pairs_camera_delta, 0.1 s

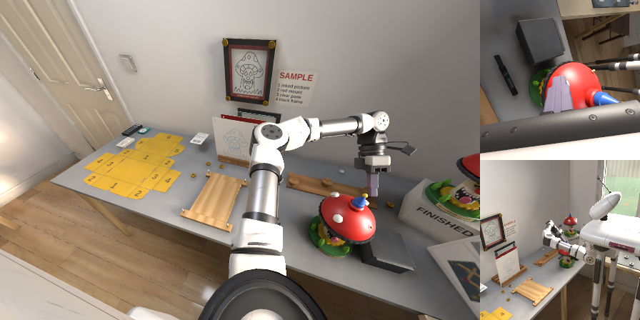R 430 105 519, 6 100 6, -33 8 -94, 0. Base. Head 18 43. Camera 1416, 0 -74 -68

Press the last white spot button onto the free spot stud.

position x=+11 y=-31 z=+4 rotation rx=+2.8 ry=-2.5 rz=-3.9 grip=+38 | base forward=+0 left=+0 turn_left=+0.0
